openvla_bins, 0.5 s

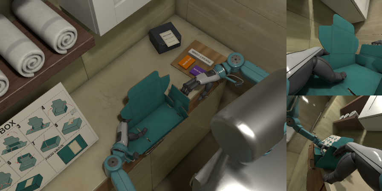R 206 5 1267, -46 76 45, -82 -17 -54, 71, tips 15 3 124, 22 90 125, 4 90 125. L -16 120 1269, 68 -24 70, 44 89 -13, 46, tips 28 -17 124, 21 -78 125, 4 -78 126. Base. Camera 2010, -4 -53 -84

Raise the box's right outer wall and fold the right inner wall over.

123 128 126 131 125 124 189 128 130 128 128 126 128 128 126 128 128 128 128 128 128 128 158 128 128 128 128 127 128 128 128 128 128 128 128
